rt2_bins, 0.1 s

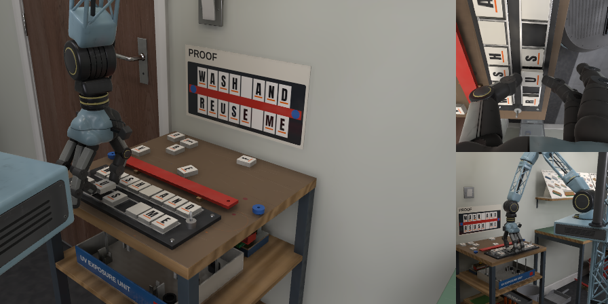R 531 121 51, 0 0 -100, -96 28 0, 38, tips 0 -32 175, 30 94 176, 0 29 177, -30 94 176. Base. Camera -215 -483 524, 85 34 -40, 38 -92 2

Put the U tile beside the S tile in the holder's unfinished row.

0 128 128 124 128 128 128 217 128 128 128 128 128 128 128 128 128 128 128 128 128 128 128
